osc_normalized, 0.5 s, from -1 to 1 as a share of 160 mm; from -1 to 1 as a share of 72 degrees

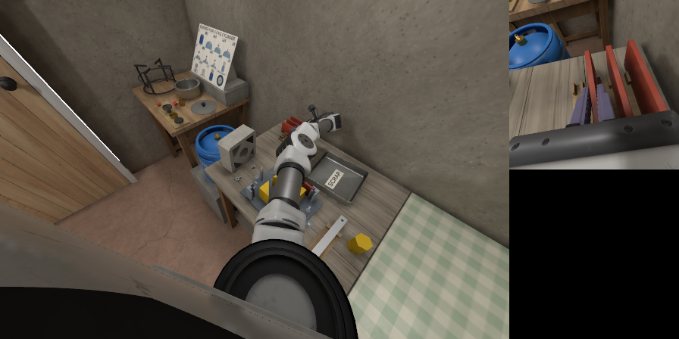R 1007 55 850, 37 69 -62, 88 -47 1, 11. Base. Camera 242 24 1436, 59 20 -79, 32 -95 0

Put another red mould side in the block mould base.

[-0.011, 0.003, 0.171, -0.005, 0.006, -0.008, 0.99, 0.000, 0.000, 0.000]
